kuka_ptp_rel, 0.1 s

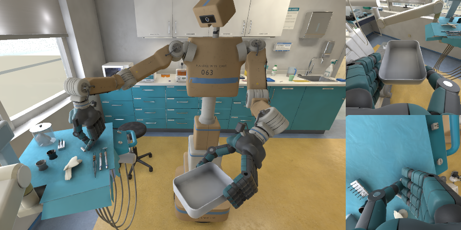R joints 28 59 64 -129 102 75, 496 -649 28, 0 -4 -100, -1 100 -4, 0, tips 0 -12 181, 43 6 184, 14 6 184, -14 6 184, -43 6 184. L joints 52 -3 54 -135 60 -140, 756 -107 79, 44 -72 -53, -86 -51 -2, 114, tips 0 69 181, 43 -71 184, 14 -71 184, -14 -71 184, -43 -71 184. Torso joints 683. Camera 1129 -235 490, -89 -3 -45, -3 100 0

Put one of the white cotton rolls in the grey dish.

R: PTP_REL {A1 0.11, A2 0.07, A3 0.05, A4 0.04, A5 0.16, A6 0.04}
L: GRIP(99.2)
